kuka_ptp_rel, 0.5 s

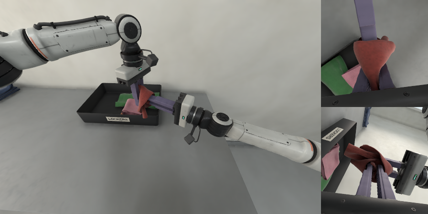R joints 61 41 -80 115 161 5 168, 479 85 246, 39 92 1, -13 5 99, 12. L joints 105 29 -93 86 103 -95 -56, 499 132 212, 0 0 -100, -92 40 0, 15. Torso joints 339. Base. Head 6 43. Camera 153 8 514, 73 7 -68, 10 -100 0

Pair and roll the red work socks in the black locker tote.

R: PTP_REL {A1 0.14, A2 0.02, A3 -0.05, A4 0.03, A5 0.08, A6 0.03, A7 0.04}
L: PTP_REL {A1 0.76, A2 1.80, A3 -1.36, A4 -1.16, A5 0.34, A6 0.22, A7 -3.15}
L: GRIP(9.3)
